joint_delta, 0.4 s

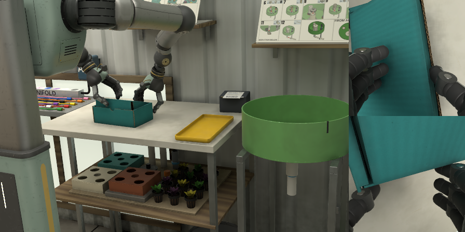R joints 81 25 -105 72 -50 13 54, 616 -57 874, 3 42 -91, 7 91 42, 67, tips 0 -43 145, 23 41 147, 0 41 146, -23 41 146. L joints 73 44 -91 109 -48 -4 127, 491 39 928, 8 -56 -82, -92 26 -27, 49, tips 0 36 145, 23 -30 146, 0 -30 146, -23 -40 146. Torso joints 801. Base. Camera -1054 -1047 1371, 86 44 -28, 44 -90 -6

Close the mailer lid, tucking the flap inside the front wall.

R501501500504500498500499t500500500i500502499m500500500r500500500 L532428484388412628555494t500496500i500499500m500499500r500507500 B500500500
